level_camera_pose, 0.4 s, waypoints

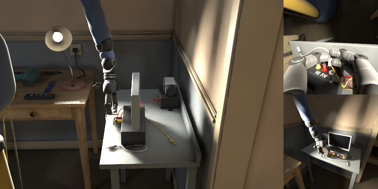R -159 748 1223, 3 89 -45, 9 45 89, 0, tips 0 -13 159, 15 5 160, -15 11 160. Base. Camera 787, 0 46 89, 100 0 0
R460687556503589455509545589000t500500500i500500500m500500500 B500500500

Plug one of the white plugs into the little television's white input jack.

R462684556503589455501545589000t500508495i500494496m500493497
